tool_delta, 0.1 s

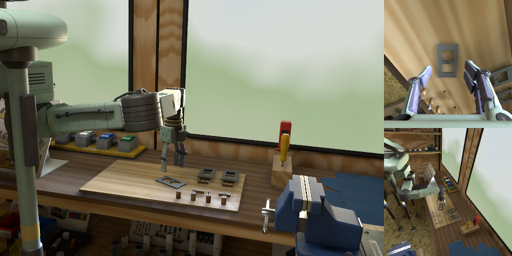R -52 452 1249, 0 100 0, 62 0 78, 72. Base. Camera 529, 1 24 97, 100 -4 0

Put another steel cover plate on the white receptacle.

R501499508 B500500500
